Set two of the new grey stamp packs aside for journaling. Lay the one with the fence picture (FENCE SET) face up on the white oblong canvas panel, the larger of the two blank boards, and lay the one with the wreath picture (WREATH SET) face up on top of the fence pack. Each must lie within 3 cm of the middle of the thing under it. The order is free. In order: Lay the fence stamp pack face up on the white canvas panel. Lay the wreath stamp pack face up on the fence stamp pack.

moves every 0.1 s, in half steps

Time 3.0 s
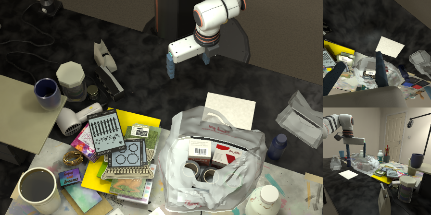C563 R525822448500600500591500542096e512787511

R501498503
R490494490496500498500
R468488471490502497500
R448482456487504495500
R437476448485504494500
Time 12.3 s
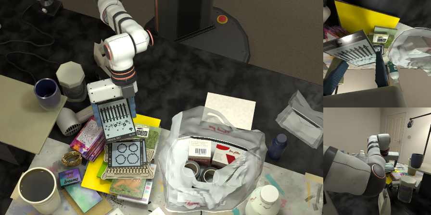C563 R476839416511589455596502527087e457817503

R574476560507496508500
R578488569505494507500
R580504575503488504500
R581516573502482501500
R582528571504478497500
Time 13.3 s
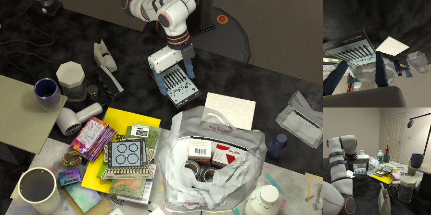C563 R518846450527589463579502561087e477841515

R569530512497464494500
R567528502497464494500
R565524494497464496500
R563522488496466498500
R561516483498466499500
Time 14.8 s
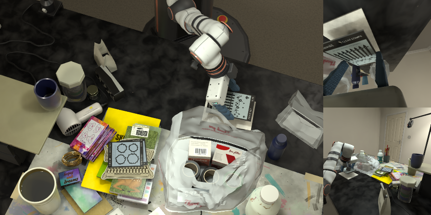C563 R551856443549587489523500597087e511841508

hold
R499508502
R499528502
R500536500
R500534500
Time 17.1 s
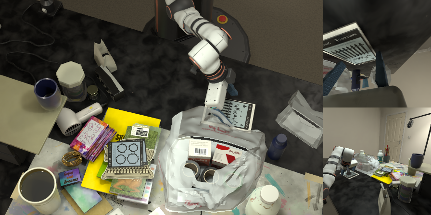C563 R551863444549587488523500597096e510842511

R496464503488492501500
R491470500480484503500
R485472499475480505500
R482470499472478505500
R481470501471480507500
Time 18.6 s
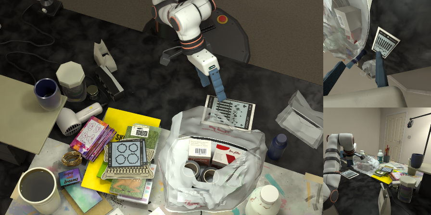C563 R526838438530582451463557574096e498842509

R438474455487496532500
R433474443491500534500
R429474434495504534500
R425478428500508530500
R424484425505512525500
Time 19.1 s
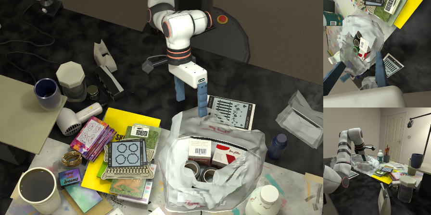C563 R507832421504585447448547571096e495833497

R426490426511516522500
R426494431516516520500
R433504443521516516500
R439514458525514513500
R447526476525510516500
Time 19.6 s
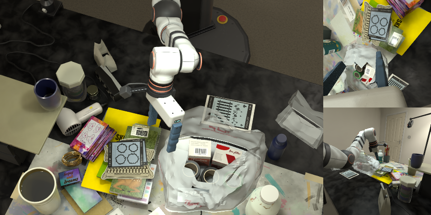C563 R487833403483593466453522585096e500811482

R451536494525508518500
R451540503517506523500
R446538507506504526500
R450528505498502524500
R456520501494502520500
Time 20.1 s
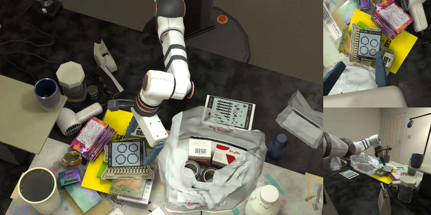C563 R472843403463591481456501590096e501802479

R468512501494502515500
R478506502494500511500
R489502503496500507500
hold
hold
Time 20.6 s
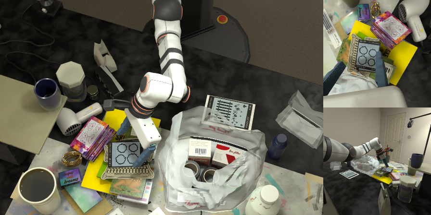C563 R467845402455587478457500590096e500807481

hold
R501498503
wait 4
R500496504
hold
hold
hold
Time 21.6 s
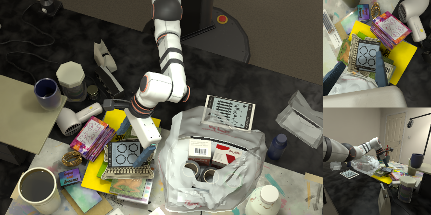C563 R466845403455587478457500590096e499807481

R501516503
R503534504
R503536504
R501528503
R501518503
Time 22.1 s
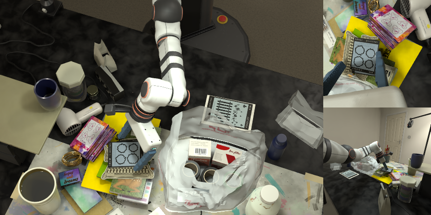C563 R467852403455587478457500590096e500808481

R501512503
R501506503
R500502504
R501500507
R500498509
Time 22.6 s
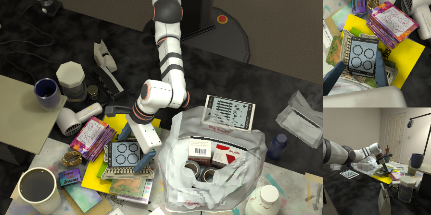C563 R467854403455587478457500590096e500810482

R499498518
R501498528
R503498529
R502498526
R500500516
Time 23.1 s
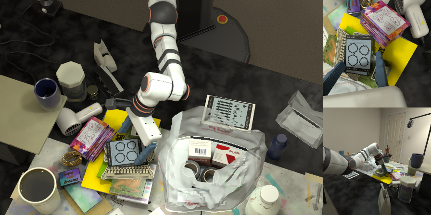C563 R467854408455586477456501590096e496820487

hold
hold
R501500507
R502502513
R501502514
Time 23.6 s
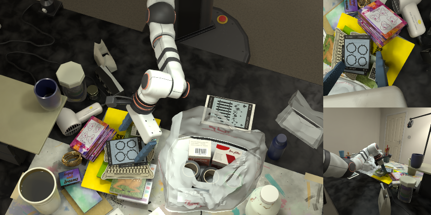C563 R467854410455586477456501590096e495822488

R500500513
R499500511
hold
hold
R501500503502500501476
hold
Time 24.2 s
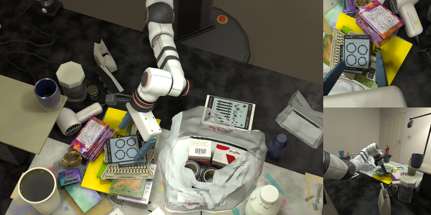C563 R467854411455586477456501590096e494823489

hold
hold
hold
R501494503
R501484503
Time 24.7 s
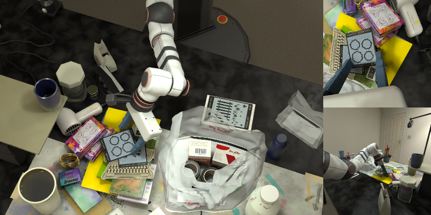C563 R467854412455587478456500590072e494823489

R501470503
R501460503500500500500
R501460503
R501468503
R499480502
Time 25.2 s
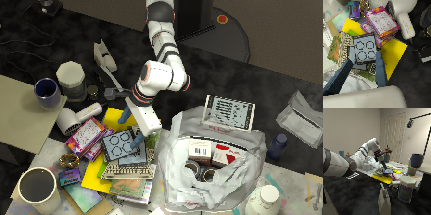C563 R467845412455587478456500590072e494820487

hold
R501498503
hold
R499500502501502498515
R485508494505510491500
R469516490506518485500
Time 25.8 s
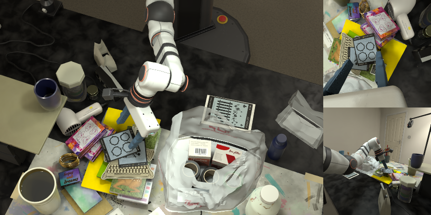C563 R465846411457588481460499591079e494817485

R478522495504514488500
R493524501
R502524501
R504524502
R501520503
